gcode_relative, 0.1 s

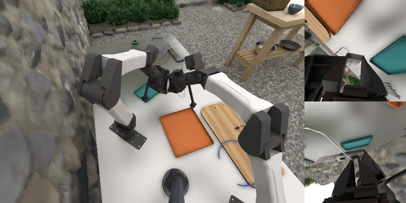R 350 227 103, 2 76 -64, -99 9 8, 13. L 322 261 92, 41 -43 -80, 6 89 -45, 39. Camera -99 41 637, 50 34 -80, 56 -83 0

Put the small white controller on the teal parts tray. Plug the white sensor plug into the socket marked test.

T1 G91 G1 X0.0 Y0.0 Z0.0 A0.0 B0.0 C0.0 S27.8
T2 G91 G1 X0.0 Y0.0 Z0.0 A0.0 B0.1 C0.1 S29.2
